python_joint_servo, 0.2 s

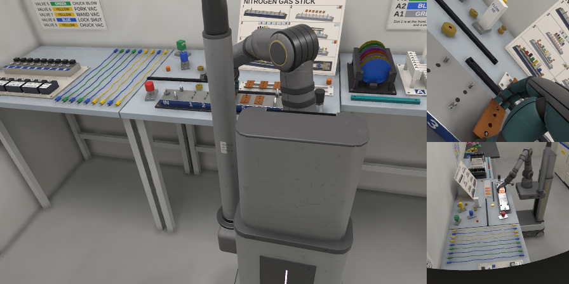R joints -30 4 19 116 -47 42 79, 396 263 895, 3 0 -100, 100 -1 3, 54, tips 13 6 104, 18 73 105, 3 73 105. Torso joints 428. Base. Camera -615 -11 1509, 74 27 -62, 27 -96 -9
arm.servo_j([-0.518, 0.072, 0.328, 2.032, -0.814, 0.734, 1.385])
arm.gripper.move(0.054)
arm.move_thumb(0.013, 0.006, 0.104)
arm.move_index(0.018, 0.073, 0.105)
arm.move_middle(0.003, 0.073, 0.105)
torso.move(0.428)
base.move(0.000, 0.000, 0.000)

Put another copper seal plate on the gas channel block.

arm.servo_j([-0.519, 0.072, 0.328, 2.035, -0.820, 0.733, 1.391])
arm.gripper.move(0.058)
arm.move_thumb(0.013, 0.005, 0.104)
arm.move_index(0.018, 0.076, 0.105)
arm.move_middle(0.003, 0.076, 0.105)
